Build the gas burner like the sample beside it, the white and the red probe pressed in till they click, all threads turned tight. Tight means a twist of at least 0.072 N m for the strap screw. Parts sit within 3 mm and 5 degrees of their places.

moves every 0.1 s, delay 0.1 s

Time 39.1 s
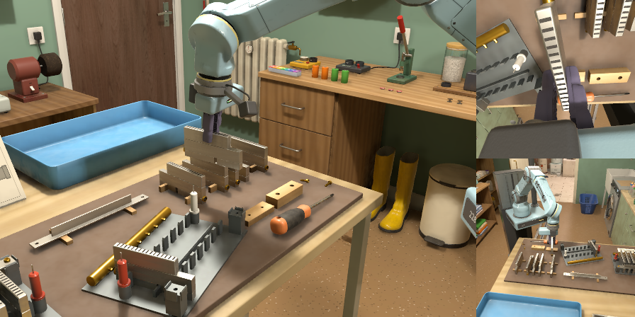C523 R489582455489599507552499585011e571506440

R484503440500494501500
R484502439500494501500
R484502440500495500500
R484503441500495500500
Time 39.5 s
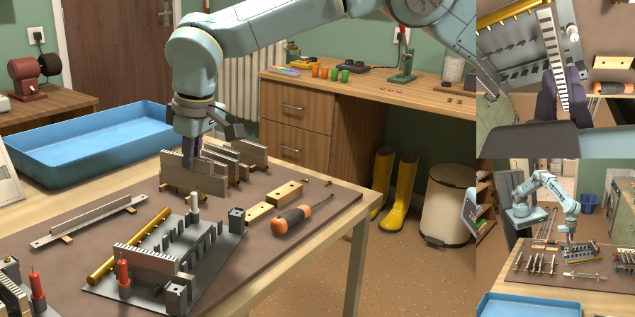C523 R482583427488599506545500589011e567513427

R484504442500494500500
R486508448500495500500
R489513460499496501500
R494519477
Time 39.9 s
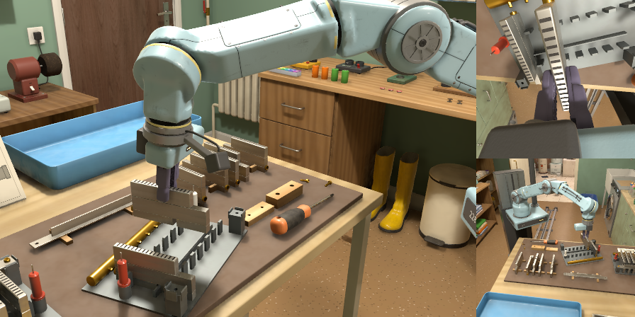C523 R476585402489599505538500593011e561528415

R498523490500499500500
R499520498
R500514499
R500505500
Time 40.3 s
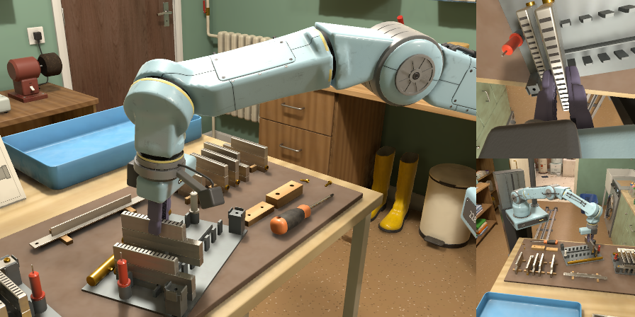C523 R474594395488599504536500593011e559536411

R500501500
hold
hold
R500502501500500501500
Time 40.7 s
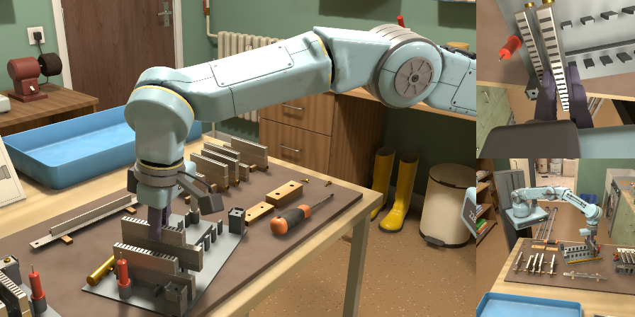C523 R474595395488599504536500593011e559536411

R500504501
R500507500
R500512500
R500515500
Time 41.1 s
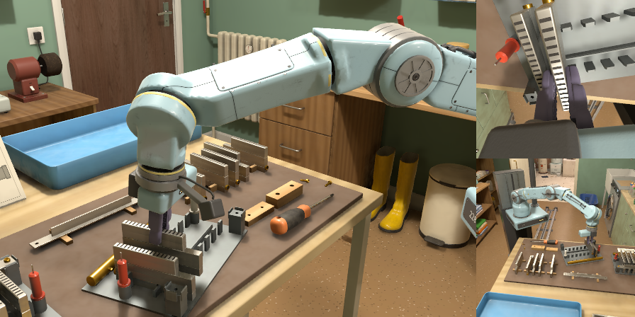C523 R474598396487599504536501593011e559536411

R500514500
R500509500
R500505500
hold
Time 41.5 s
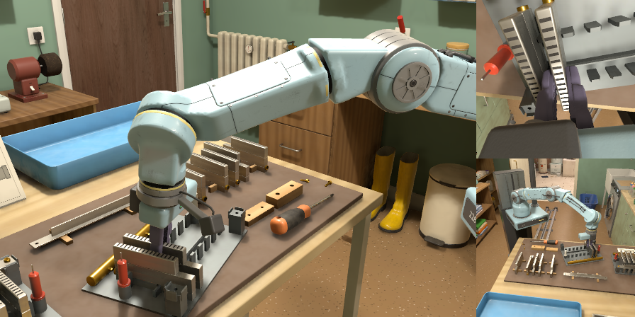C523 R474603396487599504536501593011e558538411

hold
R500501500500500501510
R500501500500500501503
R500500500
R499498499
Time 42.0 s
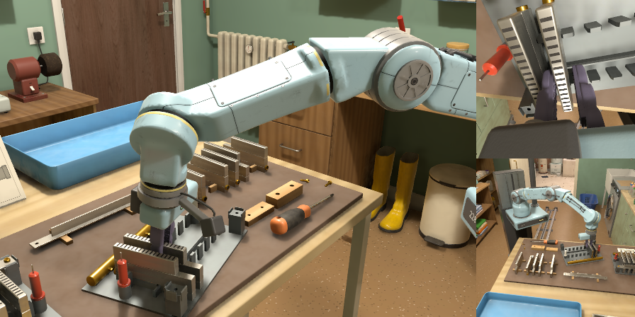C523 R474604396486599504536501593019e559537411

R499491499
R500482500
R502478509499501499500
R505482522499502499500
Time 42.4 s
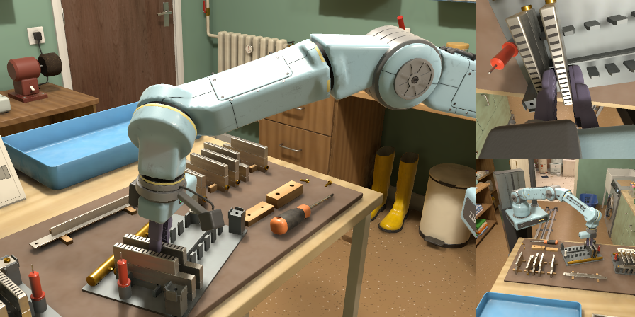C523 R474600395486599504536501593014e559536411

R508488538499504499500
R512494551499505498500
R514498560499506498500
R514499564499506498500
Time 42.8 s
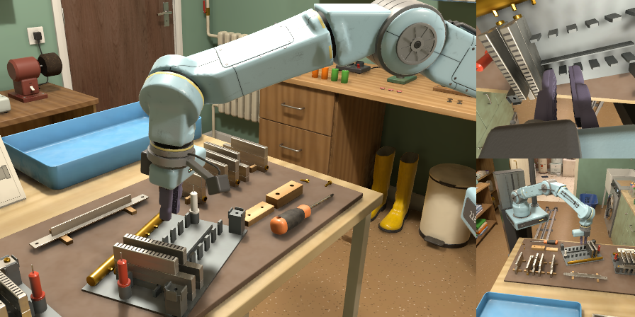C523 R477594411488599503541502591014e561525419

R514498561499506497500
R514498562499506497500
R514499563499506498507
R514499562499506498500
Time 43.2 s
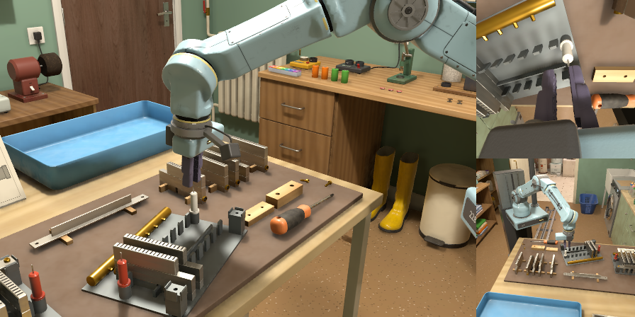C523 R483594438492600503549501587014e564517434

R514499561499506497500
R514499563499506497500
R514498563499506498500
R513499560499506498500
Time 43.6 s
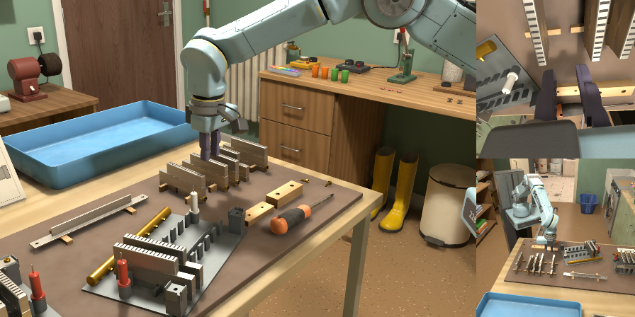C523 R489593467496600502557501582021e565514449

R512501554499506498500
R509505543499504498500
R506508526500502499500
R502512511
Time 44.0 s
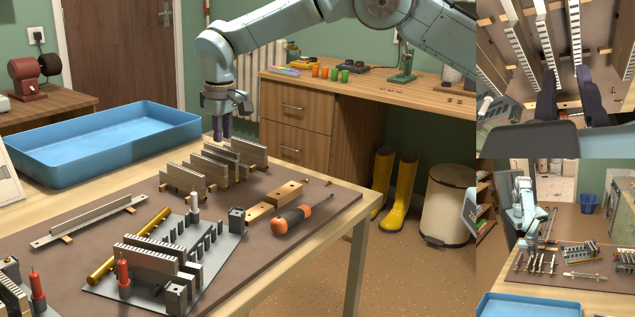C523 R494594490499600500563500577021e566517462

R501511502
R500506500500501500500
hold
hold
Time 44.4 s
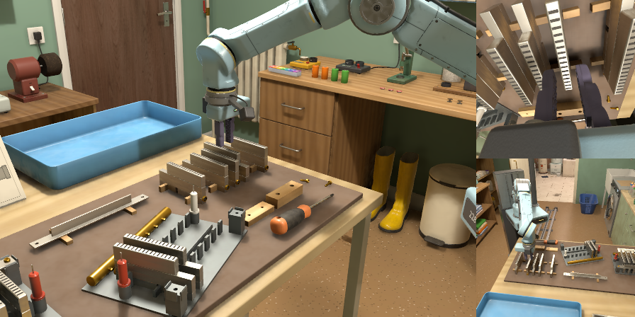C523 R494598493499600500564500577021e566519464

hold
R501512501
R502523502
R502520502
